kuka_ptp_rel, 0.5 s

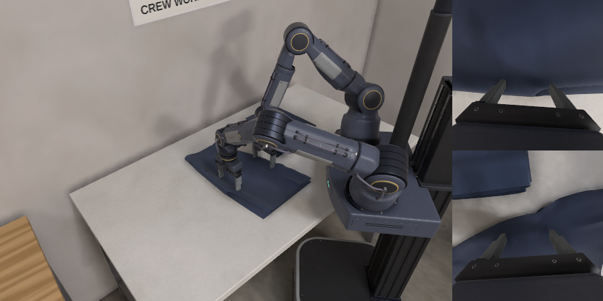R joints -17 53 -17 111 -18 21 153, 423 -153 38, 0 0 -100, -76 65 0, 91. L joints -9 74 19 70 -48 55 -80, 549 -8 39, 0 0 -100, -76 65 0, 92. Torso joints 584. Base. Camera 359 970 983, 15 -77 -62, -99 -16 -5

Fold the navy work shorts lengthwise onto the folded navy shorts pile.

R: PTP_REL {A1 -0.55, A2 1.83, A3 -1.41, A4 -0.39, A5 3.34, A6 -1.54, A7 -2.95}
L: PTP_REL {A1 0.12, A2 1.20, A3 -0.38, A4 -0.58, A5 -0.28, A6 -0.70, A7 0.02}
L: GRIP(88.7)
